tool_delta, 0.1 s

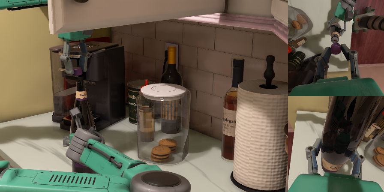R -177 462 1130, -17 29 94, 98 0 18, 76. L -186 255 1132, 0 100 0, -69 0 -72, 30. Base. Camera 560, 0 28 96, 100 1 0

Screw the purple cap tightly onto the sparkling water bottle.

R500500500500500500460 L513502501500500500491 B500500500
